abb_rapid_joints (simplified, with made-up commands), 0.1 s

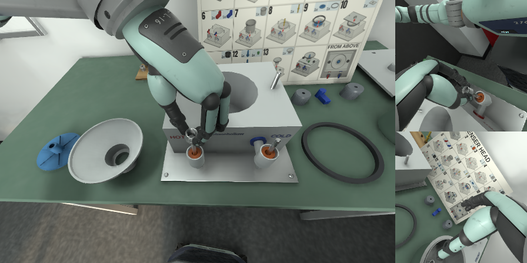R joints 145 103 -77 104 143 -102 46, 533 -310 219, 0 0 -100, 91 43 0, 81, tips 13 -10 103, 18 89 104, 3 90 105. L joints 123 64 -52 115 161 -94 9, 412 44 143, -5 6 -100, 31 95 4, 6, tips 13 -29 104, 20 -50 106, 4 -46 105. Torso joints 36. Base. Camera 317 13 286, 55 14 -83, 14 -99 -7
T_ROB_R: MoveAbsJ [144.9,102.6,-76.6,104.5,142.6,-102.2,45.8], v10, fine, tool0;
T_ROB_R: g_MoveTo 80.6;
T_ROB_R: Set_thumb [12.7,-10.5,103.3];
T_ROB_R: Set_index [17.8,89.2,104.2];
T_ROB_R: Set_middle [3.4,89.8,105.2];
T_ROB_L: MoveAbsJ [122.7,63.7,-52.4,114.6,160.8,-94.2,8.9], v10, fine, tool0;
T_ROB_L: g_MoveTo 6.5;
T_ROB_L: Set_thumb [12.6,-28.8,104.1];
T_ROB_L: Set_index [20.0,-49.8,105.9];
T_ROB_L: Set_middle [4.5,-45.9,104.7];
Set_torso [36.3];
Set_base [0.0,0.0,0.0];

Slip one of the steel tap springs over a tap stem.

T_ROB_R: Set_thumb [12.6,-10.3,103.3];
T_ROB_R: Set_index [17.8,89.0,104.3];
T_ROB_R: Set_middle [3.4,89.6,105.3];
T_ROB_L: MoveAbsJ [122.1,63.6,-52.4,115.0,160.0,-93.7,8.7], v30, fine, tool0;
T_ROB_L: g_MoveTo 0.0;
T_ROB_L: Set_thumb [15.1,-37.0,102.1];
T_ROB_L: Set_index [19.0,-42.6,103.7];
T_ROB_L: Set_middle [4.5,-45.5,104.5];
Set_base [0.0,0.2,0.0];
